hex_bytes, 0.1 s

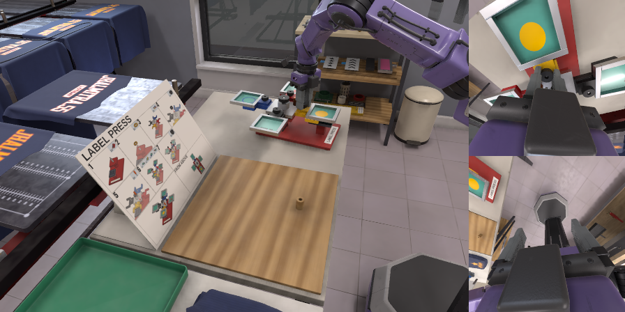R 616 303 1060, 0 100 0, 94 0 35, 94. L 222 577 1088, 0 100 -1, -84 0 -55, 24. Base. Camera 693, -2 59 81, 100 4 0

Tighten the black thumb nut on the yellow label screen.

800800800800800800000800800800800800800FFF800800800
